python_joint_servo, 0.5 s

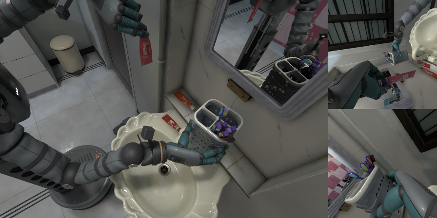R joints 16 24 31 105 18 -47 82, 542 -466 1089, 96 22 -17, 22 -98 0, 96, tips 14 -13 123, 21 108 123, 4 104 125, -13 104 122, -28 103 103. L joints 106 0 -60 73 -103 61 134, 497 -189 1289, 79 -24 -56, 27 96 -3, 5, tips 15 -33 124, 16 -62 126, 7 -45 64, -10 -42 58, -22 -41 53. Torso joints 747. Camera 302 -571 1554, 33 45 -83, 83 -55 3
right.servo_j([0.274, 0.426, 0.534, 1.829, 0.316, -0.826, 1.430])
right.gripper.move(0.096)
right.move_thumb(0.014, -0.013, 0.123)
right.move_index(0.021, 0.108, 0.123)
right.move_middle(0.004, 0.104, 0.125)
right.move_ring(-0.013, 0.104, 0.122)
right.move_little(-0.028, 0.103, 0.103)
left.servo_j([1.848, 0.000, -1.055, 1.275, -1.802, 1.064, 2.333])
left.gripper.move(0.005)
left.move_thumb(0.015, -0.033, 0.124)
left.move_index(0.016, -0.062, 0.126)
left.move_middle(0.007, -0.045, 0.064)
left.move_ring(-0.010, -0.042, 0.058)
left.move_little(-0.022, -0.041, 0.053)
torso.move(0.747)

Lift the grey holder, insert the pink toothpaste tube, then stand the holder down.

right.servo_j([0.152, 0.404, 0.452, 2.051, 0.512, -0.887, 1.385])
right.gripper.move(0.088)
right.move_thumb(0.015, 0.032, 0.126)
right.move_index(0.020, 0.084, 0.129)
right.move_middle(0.005, 0.086, 0.125)
right.move_ring(-0.012, 0.096, 0.123)
left.servo_j([1.864, -0.021, -1.090, 1.222, -1.780, 1.023, 2.311])
left.gripper.move(0.000)
left.move_thumb(0.016, -0.039, 0.122)
left.move_index(0.016, -0.055, 0.124)
left.move_middle(0.007, -0.044, 0.064)
left.move_ring(-0.010, -0.043, 0.057)
left.move_little(-0.021, -0.041, 0.053)
torso.move(0.746)
